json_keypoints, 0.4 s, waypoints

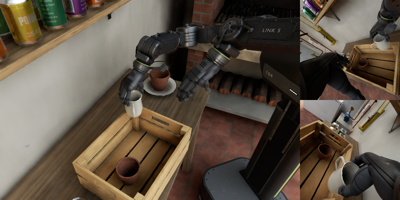R 634 -182 256, 0 0 -100, 91 41 -1, 57, tips 13 6 104, 18 74 105, 3 76 105, -11 71 103, -23 71 92. L 491 -8 383, 0 0 -100, -100 -3 0, 81, tips 13 10 103, 18 -89 104, 3 -90 105, -11 -90 102, -24 -88 86. Camera 800 451 821, -26 -71 -66, -94 34 0
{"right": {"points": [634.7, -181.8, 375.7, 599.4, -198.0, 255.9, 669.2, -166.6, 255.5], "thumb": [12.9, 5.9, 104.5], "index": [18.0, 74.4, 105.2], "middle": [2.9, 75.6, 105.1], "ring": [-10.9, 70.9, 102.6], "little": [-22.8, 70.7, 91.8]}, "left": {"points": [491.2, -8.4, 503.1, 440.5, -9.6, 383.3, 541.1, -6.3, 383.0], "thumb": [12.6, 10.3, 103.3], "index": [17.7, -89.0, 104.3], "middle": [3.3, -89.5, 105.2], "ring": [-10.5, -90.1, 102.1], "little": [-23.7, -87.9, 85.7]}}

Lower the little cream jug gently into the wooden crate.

{"right": {"points": [650.2, -121.4, 307.3, 623.6, -136.9, 187.3, 676.4, -104.9, 187.3], "thumb": [13.0, 21.8, 103.5], "index": [17.0, 64.9, 105.3], "middle": [3.2, 69.3, 104.5], "ring": [-10.8, 69.4, 102.6], "little": [-23.0, 71.1, 91.6]}, "left": {"points": [491.0, -7.6, 503.2, 440.3, -8.9, 383.4, 540.9, -5.7, 383.0]}}
